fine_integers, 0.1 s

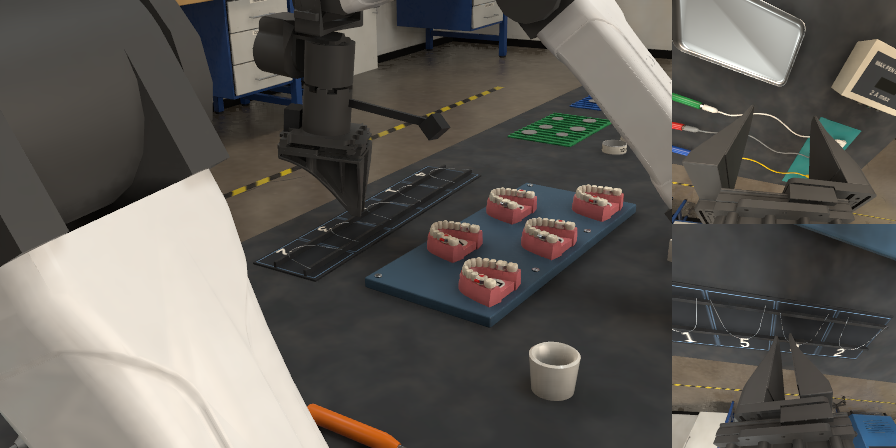R 488 -365 33, 10 3 -99, -26 96 1, 14. L 398 297 101, -9 0 -100, 2 100 0, 75. Camera 39 422 380, 48 -79 -38, -86 -50 -5
48795,-36499,3349,-4043,30131,297,1399,39761,29681,10111,-344,-30560,27,7500

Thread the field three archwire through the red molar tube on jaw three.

48844,-36504,3315,-4042,30112,289,1399,39760,29681,10111,-344,-30560,27,7500
